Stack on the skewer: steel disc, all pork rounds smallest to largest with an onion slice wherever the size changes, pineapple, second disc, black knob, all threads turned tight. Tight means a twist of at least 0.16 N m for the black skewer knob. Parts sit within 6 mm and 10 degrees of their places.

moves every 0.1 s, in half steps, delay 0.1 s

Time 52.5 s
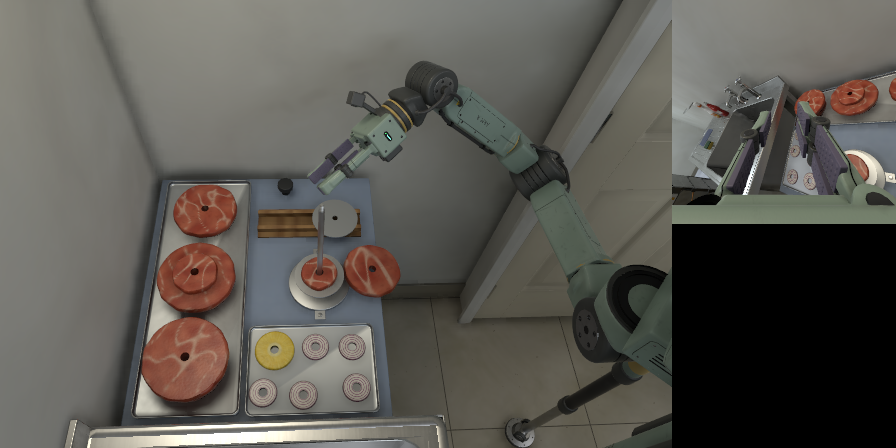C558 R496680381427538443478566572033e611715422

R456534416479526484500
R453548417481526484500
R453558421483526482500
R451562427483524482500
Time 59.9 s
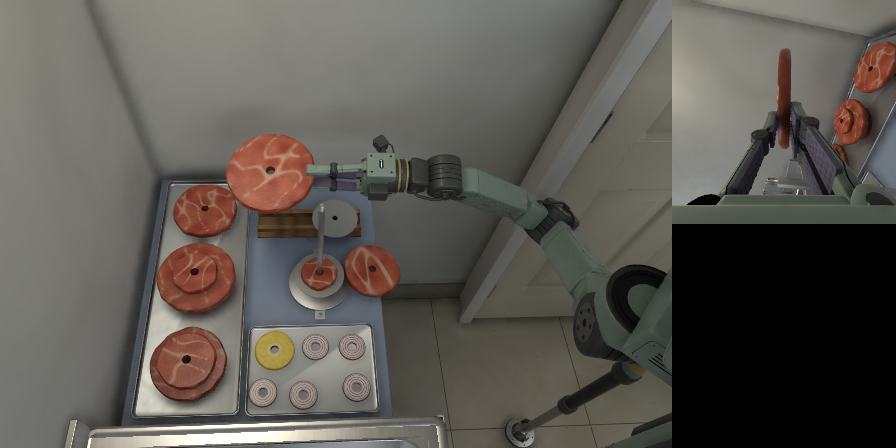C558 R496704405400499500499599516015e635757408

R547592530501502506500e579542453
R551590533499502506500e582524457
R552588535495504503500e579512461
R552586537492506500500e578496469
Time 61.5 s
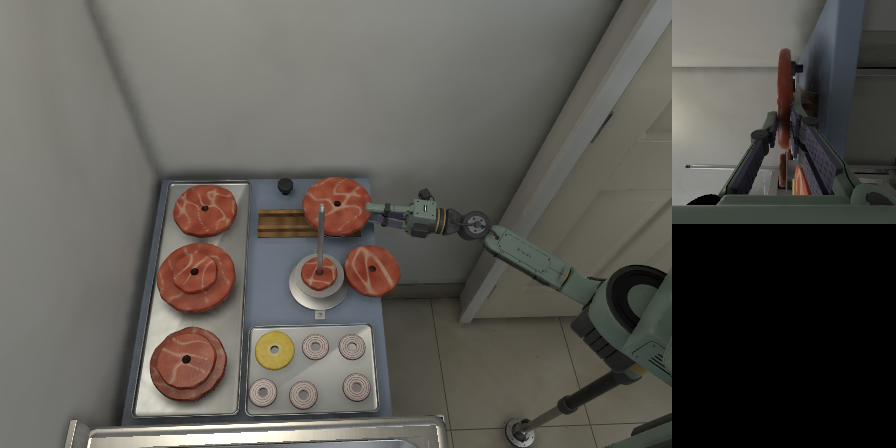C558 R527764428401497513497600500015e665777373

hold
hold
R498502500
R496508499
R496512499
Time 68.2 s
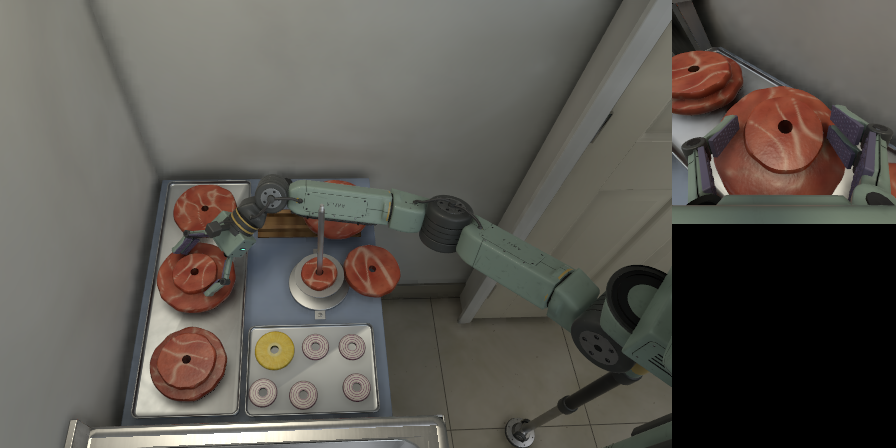C558 R429757380431557455440490579100e560727395

hold
hold
hold
hold
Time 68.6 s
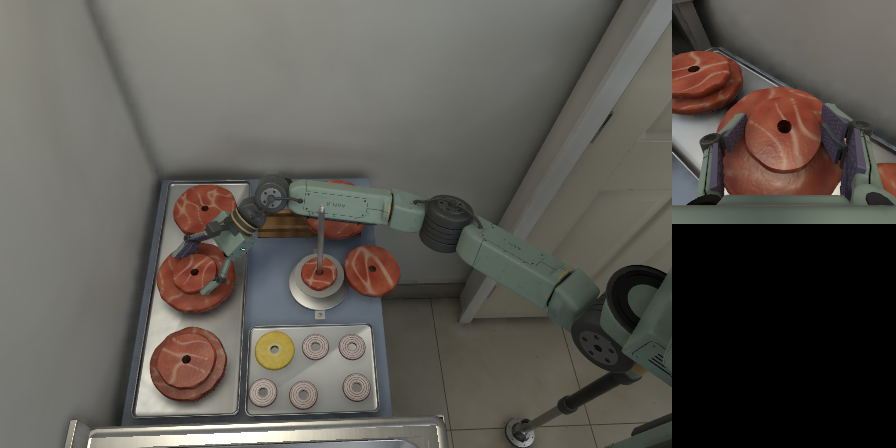C558 R429757381431557455440490579090e560727395

R498488500500500500494
R500470500
R504442499501502496500
R512420500502502492500
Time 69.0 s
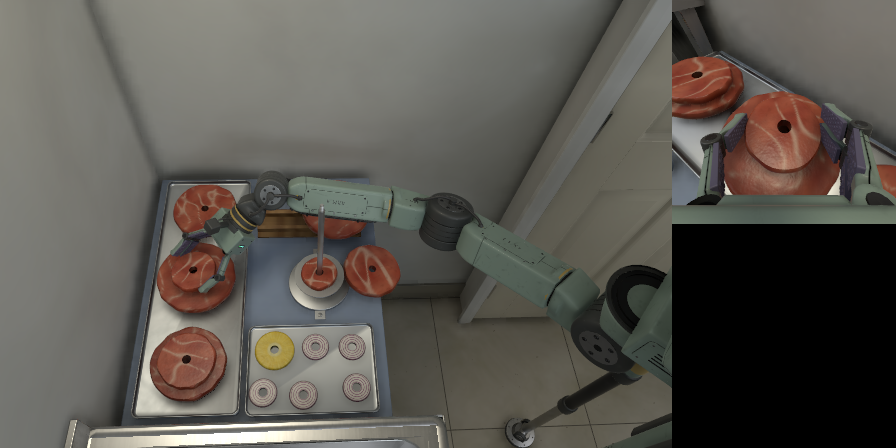C558 R429750380432558456440491580088e560723396

R520408500504504489500
R527402497507506485500
R533404486510508482500
R534410472510512482500
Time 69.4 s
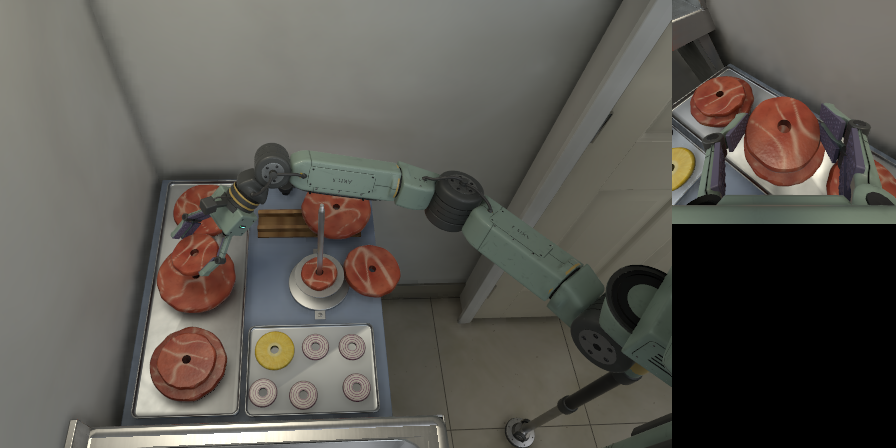C558 R434732380436566461442493581087e562712399

R531426449513516488500
R525448425513518495500
R518482410514518503500
R515508405513516509500
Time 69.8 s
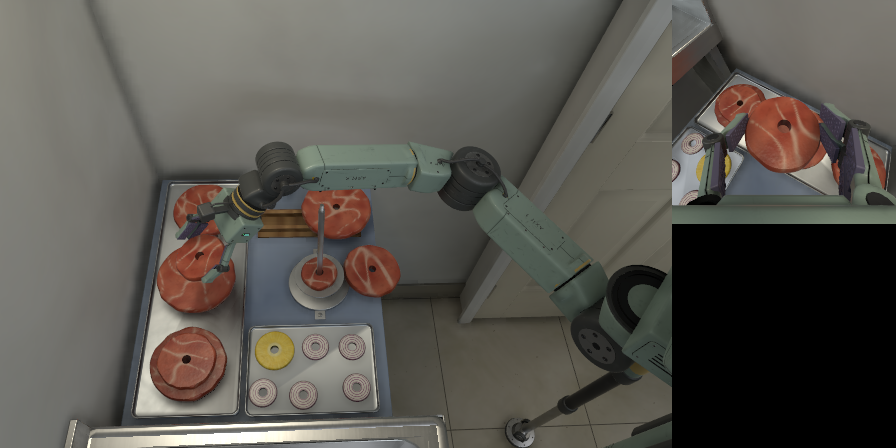C558 R440718367437573476453488587087e564696400

R512534411508514512500
R509552416503512515500e495502497
R495566422495512515500e483526493
R479570433489512514500e474544487
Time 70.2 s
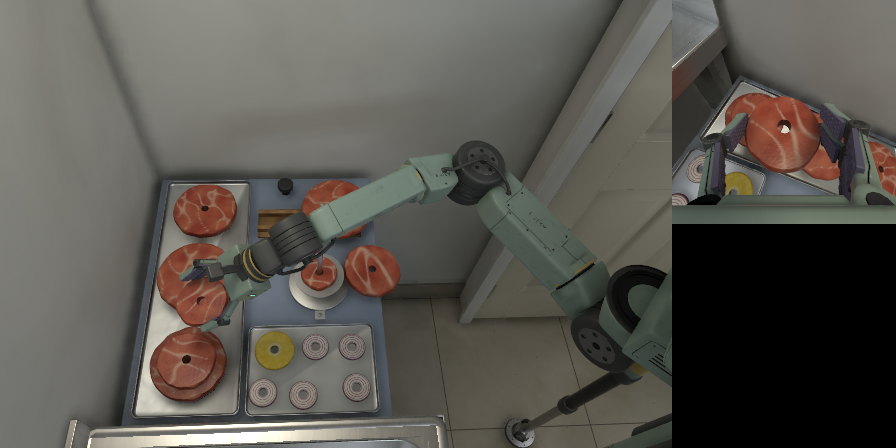C558 R442727347427568487464479591087e565691400

R464574444485510513500
R456576453482510511500
R460576465484508507500
R471566480489504506500
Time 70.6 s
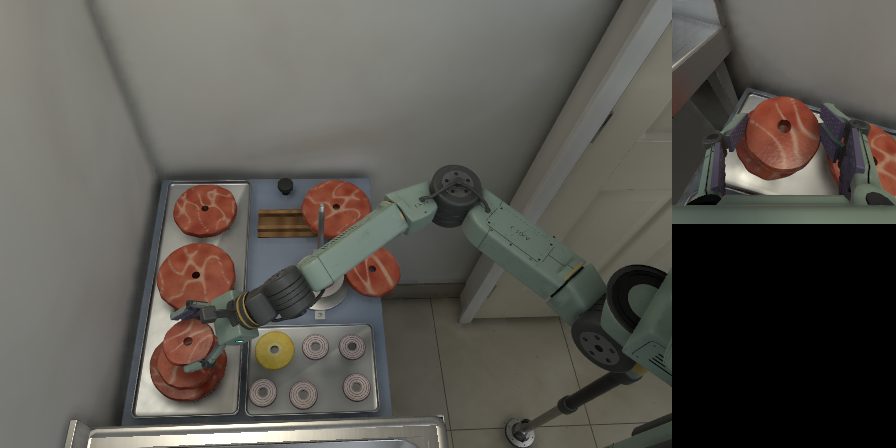C558 R433746334421559486474488596087e557707394

R484550491
R494532499498502502500
R500514502
R500504502
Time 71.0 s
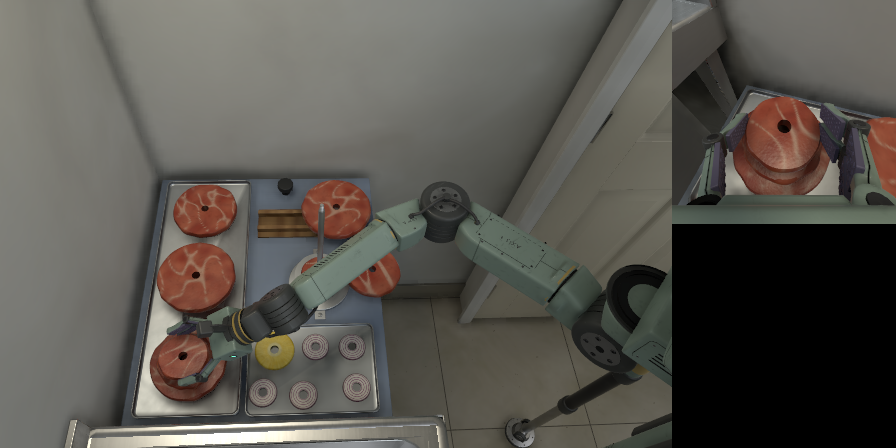C558 R431754333419557485475490596087e555713393

hold
R500498500
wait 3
R500504500
R500510502
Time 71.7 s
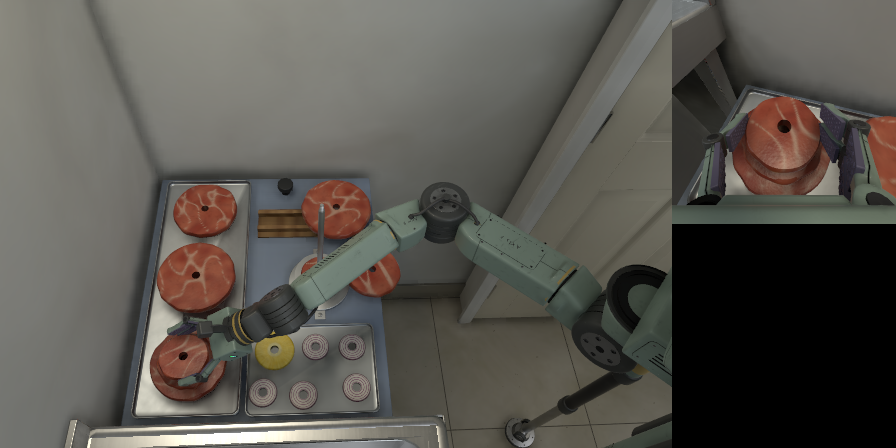C558 R431754333419557485475490596087e555714393

R500514502
R502512502500502500519
R502508500
hold
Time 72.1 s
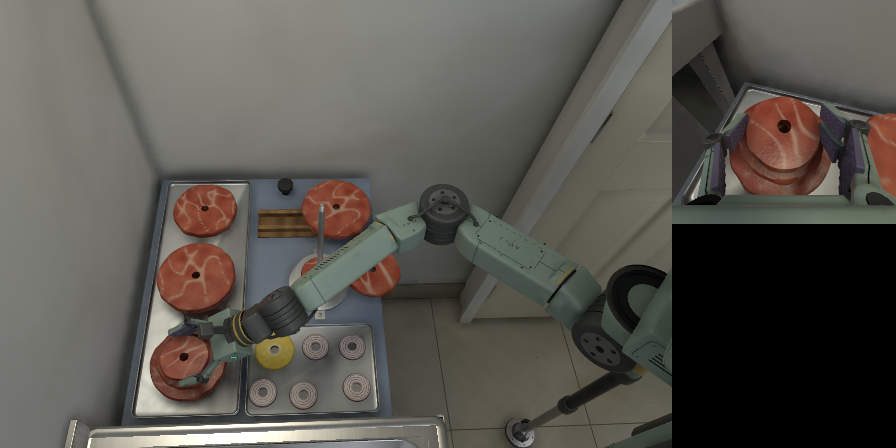C558 R431756334419557485476490596089e556715393

hold
R500500500
hold
hold
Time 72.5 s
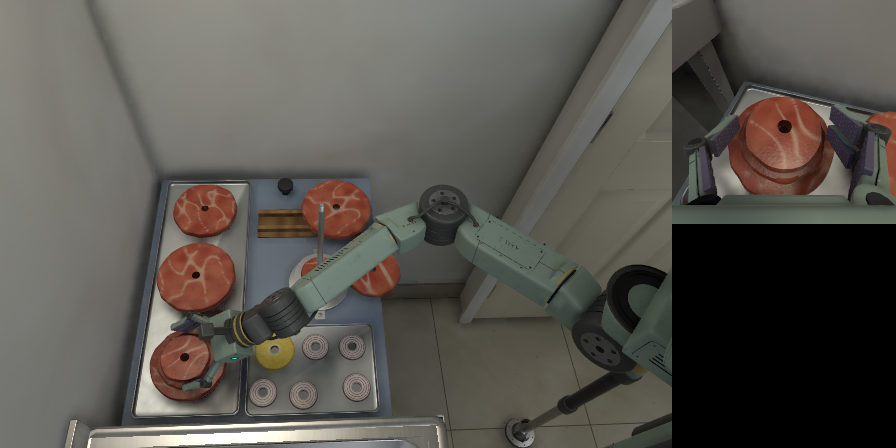C558 R431756333419557485476490596106e556715393

hold
R504488501
R512472502
R523450507498500500500e516464520
R536434511494500499460
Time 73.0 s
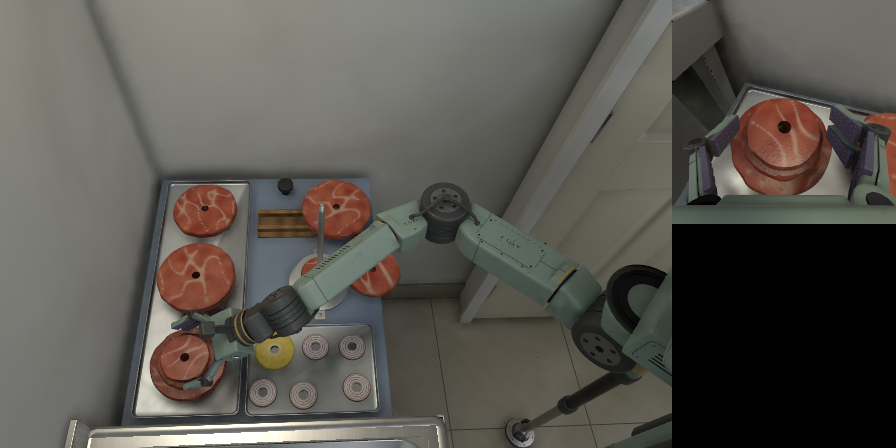C558 R432753334419557485476490596106e556714394

R552426516489500496460
R562430525483500493460
R567432532477500491460
R566434536474500489460
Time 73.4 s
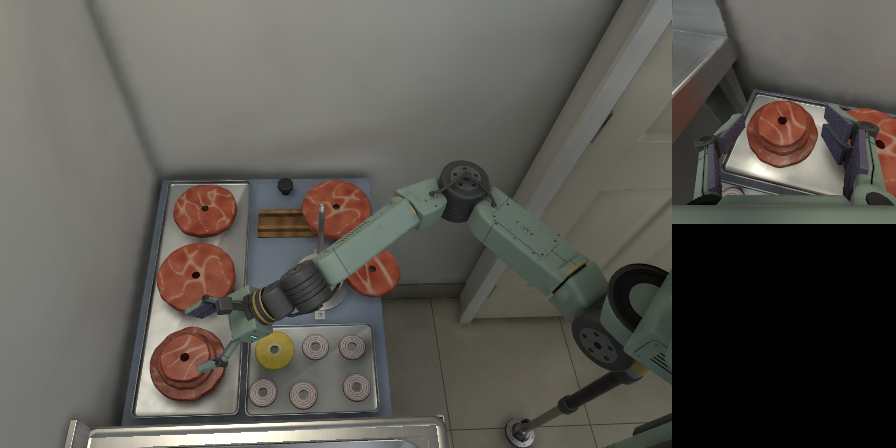C558 R445736338421558480476501597088e568704405

R556430544473502484460
R541426551471504482460
R515432556471504480468
R494442560472504478500
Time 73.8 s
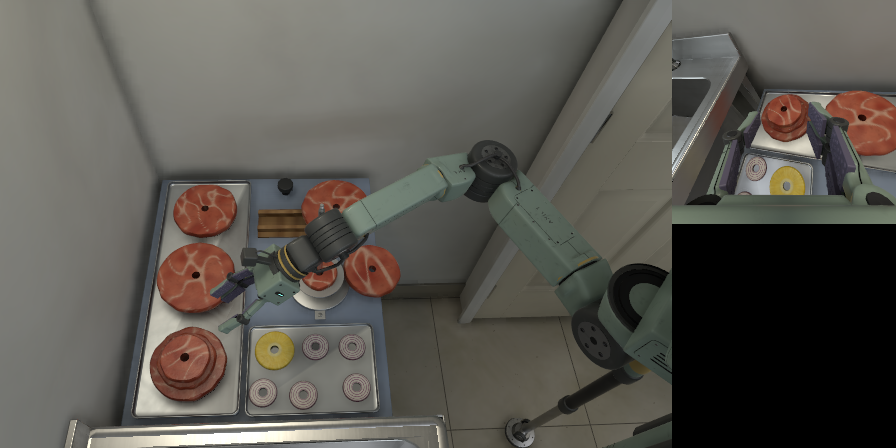C558 R456721348427561469480524595051e578700411

R479460563469506480500
R473478566469508482500
R474502568468510485500
R479520563469512490500
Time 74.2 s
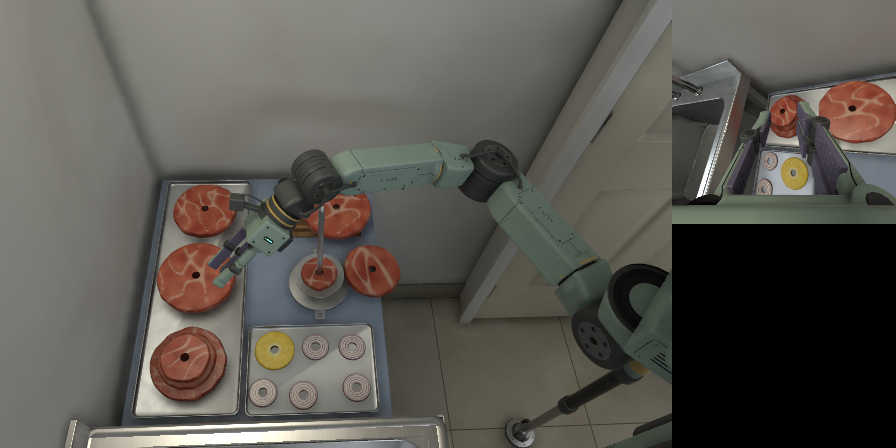C558 R451713363435563458490547587033e575703409

R484536558469514494500
R490546551468516496500
R495556546470518496500
R500562541470518498500
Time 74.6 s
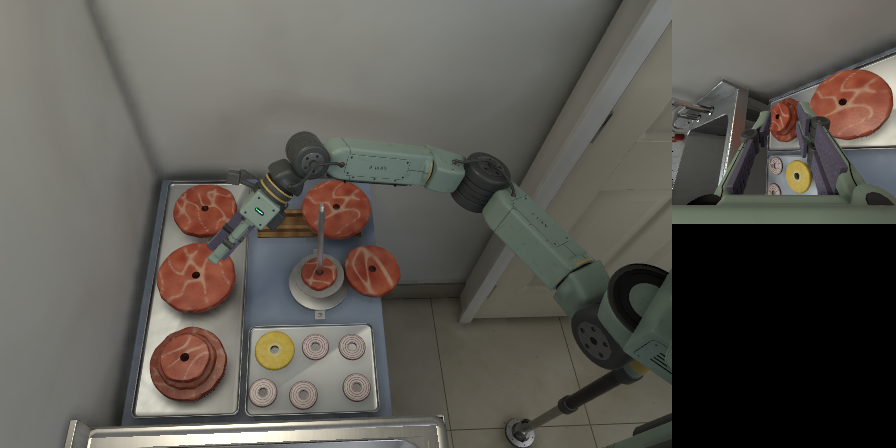C558 R449722375433555451501568574033e577715410

R507564534470518498500
R512566531470520498500
R516564530470520498500
R520562531470520498500
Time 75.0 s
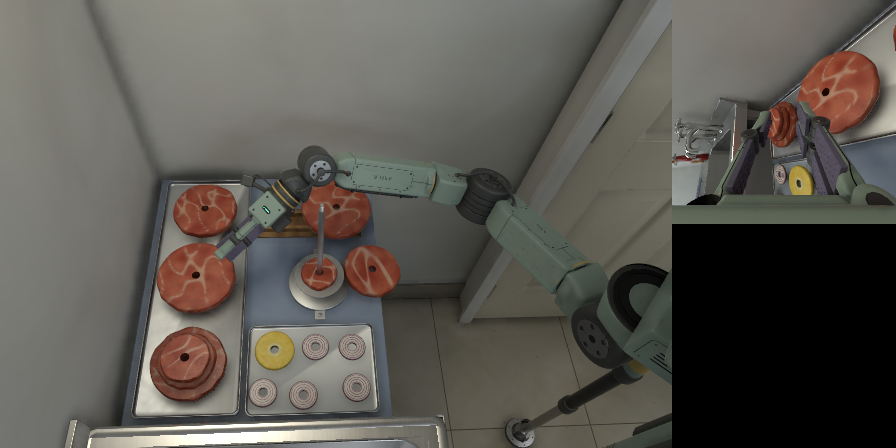C558 R450736382426545449512582555033e585729412

R524558535468518496500
R523552537470518496500
R523550539470520496500
R519548536470518498500
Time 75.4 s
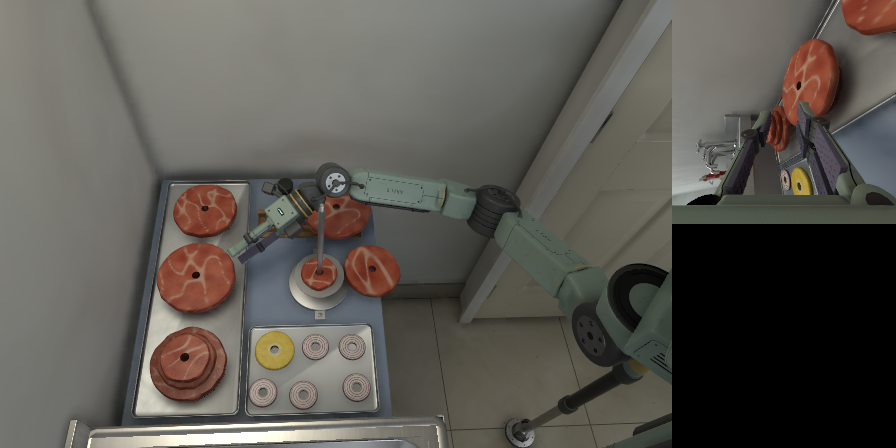C558 R455748390420535451520592532033e595742411

R505548527476514497500
R491544515482510496500
R485530501490506498500
R486518497
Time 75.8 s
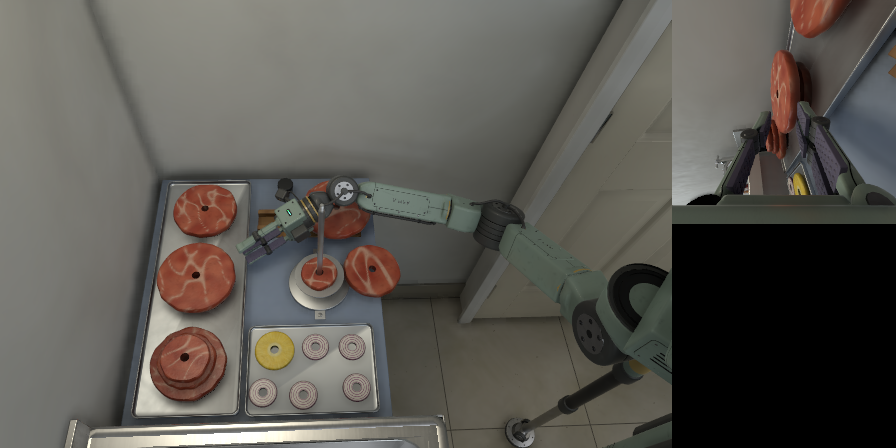C558 R456758395416528454525596514033e596750408

R492508498
R496502497500500500500
hold
hold
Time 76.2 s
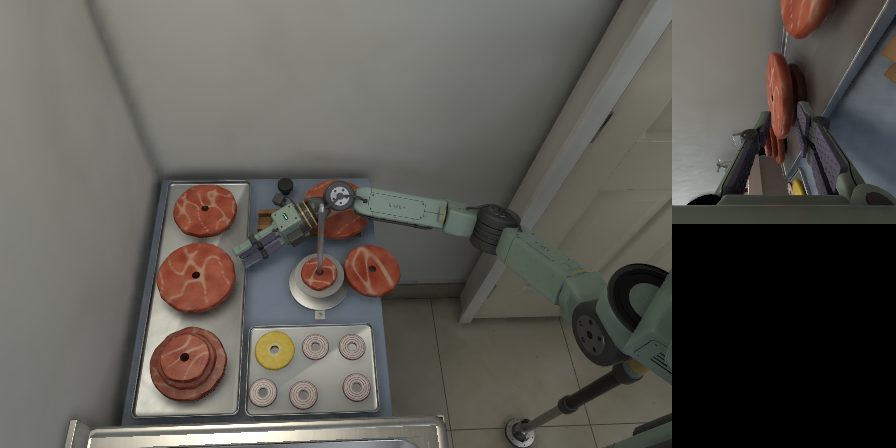C558 R454760395416528454525596513033e595750407

hold
R491504496
R482510490
R478510487
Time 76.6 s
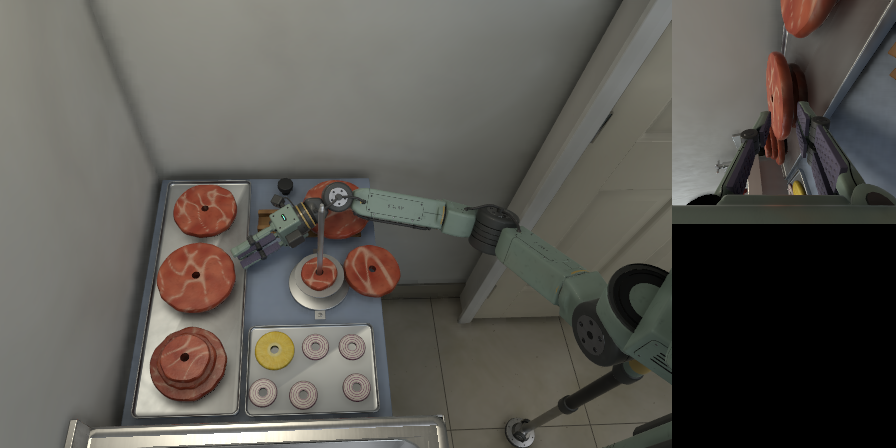C558 R452761393416528454525596513033e593750406

R476506487
R478504489
R482504490
R491502494
